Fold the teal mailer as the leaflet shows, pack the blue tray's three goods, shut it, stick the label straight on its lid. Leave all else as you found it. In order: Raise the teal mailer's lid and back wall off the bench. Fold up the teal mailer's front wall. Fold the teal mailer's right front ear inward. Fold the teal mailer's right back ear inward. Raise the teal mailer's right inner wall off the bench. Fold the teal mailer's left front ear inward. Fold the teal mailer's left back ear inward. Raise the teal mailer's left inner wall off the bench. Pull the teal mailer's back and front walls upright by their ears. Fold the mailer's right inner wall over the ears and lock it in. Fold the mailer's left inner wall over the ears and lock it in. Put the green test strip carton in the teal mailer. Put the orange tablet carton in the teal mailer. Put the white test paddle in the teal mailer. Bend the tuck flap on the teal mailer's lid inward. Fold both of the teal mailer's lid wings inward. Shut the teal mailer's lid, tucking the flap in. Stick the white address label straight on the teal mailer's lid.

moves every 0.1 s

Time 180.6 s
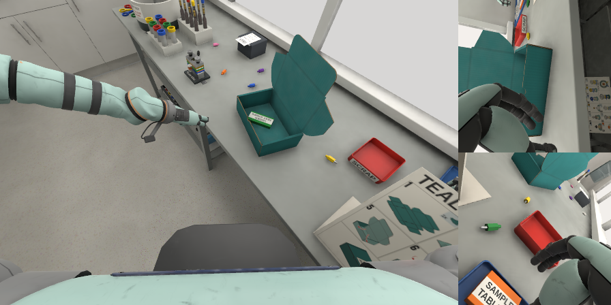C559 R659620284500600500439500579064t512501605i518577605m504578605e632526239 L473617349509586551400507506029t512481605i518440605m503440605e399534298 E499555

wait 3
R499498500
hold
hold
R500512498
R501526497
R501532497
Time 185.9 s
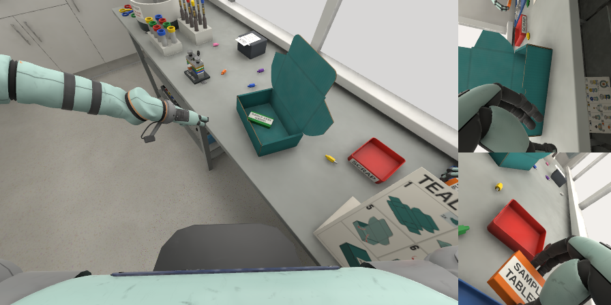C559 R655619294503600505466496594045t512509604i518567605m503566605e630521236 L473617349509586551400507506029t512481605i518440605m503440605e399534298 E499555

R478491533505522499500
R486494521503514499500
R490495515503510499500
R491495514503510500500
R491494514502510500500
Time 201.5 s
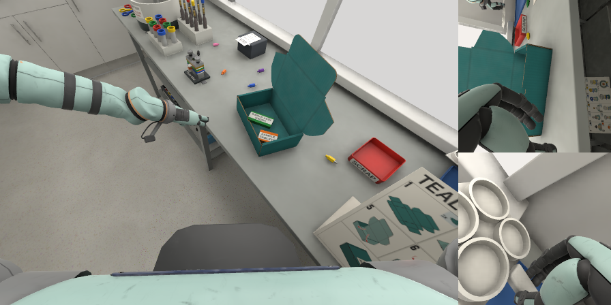C559 R690614295503596473594507533016t513524604i517553605m504553605e632529246 L473618349509586551400507506029t512481605i518440605m503440605e399534298 E499555

R466483546500520506500
R466483545500520506500
R465483545501519506500
R463482543501518506500
R461480539500515505500e486501538
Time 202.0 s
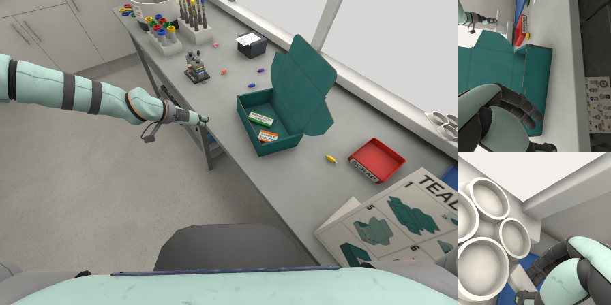C559 R670605321482596477598518497016t513524604i517553605m504553605e629533265 L473617348509586551400507506029t512481605i518440605m503440605e399534298 E499555

R456476532500510505500
R452473523501504505500
R449471511502496504500
R451471501503492503500
R470481496502494502500
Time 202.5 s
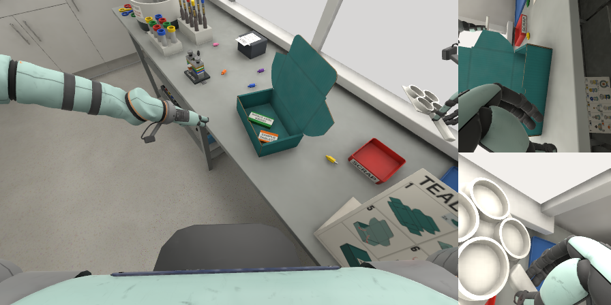C559 R644592332474595481596526494016t513524604i517553605m504553605e626527268 L473618348509586551400507506029t512481605i518440605m503440605e399534298 E499555

R490493497t500519494
hold
hold
hold
hold
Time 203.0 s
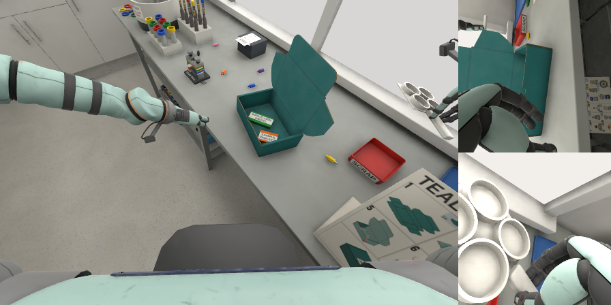C559 R642591332473594480596527496017t513524604i517553605m504553605e626527267 L473618348509586551400507506029t512481605i518440605m503440605e399534298 E499555

R499497497
R499497497
hold
hold
R477485494501492501500
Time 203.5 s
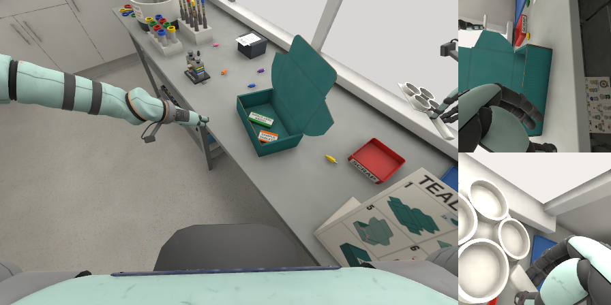C559 R642590332473594480596527496017t512524604i517553605m504553605e627527267 L473618348509586551400507506029t512481605i518440605m503440605e399534298 E499555

R454472488503484502500
R446467485503482502500
R446467484503482502500
R447467485503482502500
R447468487502482503500
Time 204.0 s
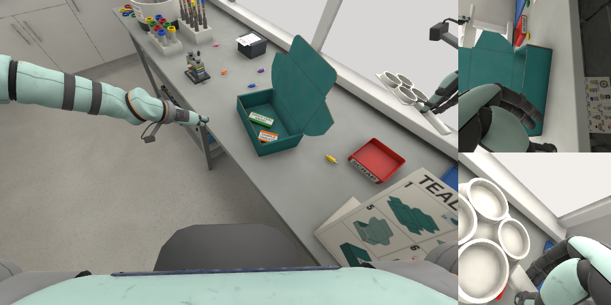C559 R618576326477595478593528525017t512524604i517553605m504553605e629522257 L473618349509586551400507506029t512481605i518440605m503440605e400534298 E499555

R447469488502481503500
R445470489502481502500
R443472491501482501500
R441474495500483501500e486484524
R440479501498483500500e479480533
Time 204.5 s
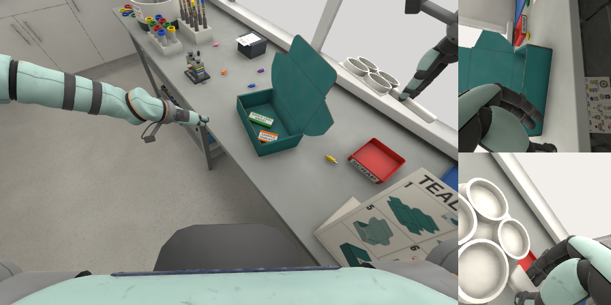C559 R586560320484595474576529559017t512524604i517553605m504553605e625516262 L473617349509586551400507506029t512481605i518440605m503440605e399534298 E499555

R439485506497484498500
R438492512497486497500
R440499516497488496500
R447512521497494495500
R455526525499501493500t502520493i501487496m499494498
